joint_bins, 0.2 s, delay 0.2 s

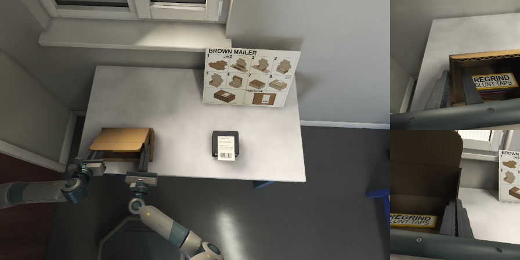R joints 7 23 -58 108 -66 -61 88, 572 -95 898, 100 -1 -9, -2 -100 -5, 2. L joints 38 32 -80 126 -10 -94 85, 564 112 918, 80 3 -60, 7 -100 4, 26. Torso joints 829. Base. Camera 289 -321 1969, 33 1 -94, 4 -100 0

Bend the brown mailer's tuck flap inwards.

128 128 128 128 128 128 128 0 129 129 127 147 131 112 119 51 128 128 128 128
